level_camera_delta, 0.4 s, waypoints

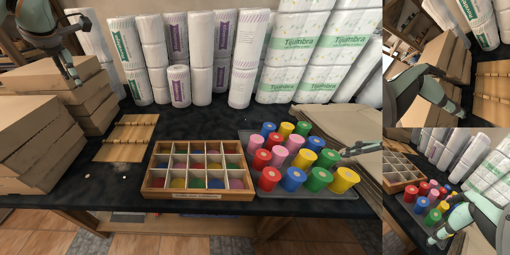R 360 291 167, -23 97 2, -15 -6 99, 81, tips 13 -10 103, 18 89 104, 3 90 105. L -344 146 402, 0 100 0, 72 0 -69, 81, tips 12 10 103, 18 -89 104, 3 -90 105. Base. Head 14 29. Camera 449, -3 65 76, 100 5 0

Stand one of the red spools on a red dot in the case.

R354497558503450476500 L499500500500500500500t500500500i500500500m500500500 B500500500
